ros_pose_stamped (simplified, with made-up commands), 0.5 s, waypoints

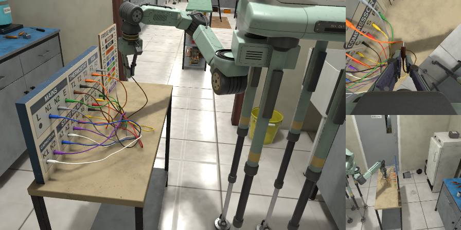R 636 -63 992, 8 -12 -99, -79 -62 1, 10. Base. Camera 364 1019 1410, 6 -87 -49, -99 -10 4
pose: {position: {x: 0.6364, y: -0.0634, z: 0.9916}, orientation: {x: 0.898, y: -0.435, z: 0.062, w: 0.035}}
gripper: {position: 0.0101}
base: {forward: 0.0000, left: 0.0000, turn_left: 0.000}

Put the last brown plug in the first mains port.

pose: {position: {x: 0.6433, y: 0.1314, z: 0.9930}, orientation: {x: 0.966, y: -0.251, z: 0.064, w: 0.016}}
gripper: {position: 0.0004}
